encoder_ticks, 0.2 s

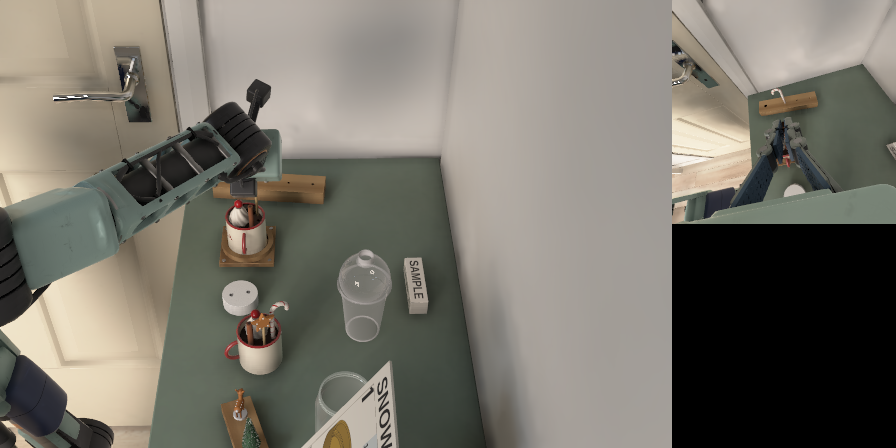R joints 45 66 83 117 -39 38 -48, 430 280 1024, -7 68 -73, 99 11 1, 5. Torso joints 400. Camera 632 -671 1842, -6 72 -69, 100 9 1
2560,2800,2989,3374,1601,2483,1500,5,400

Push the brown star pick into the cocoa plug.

2557,2804,2979,3376,1596,2475,1498,0,400
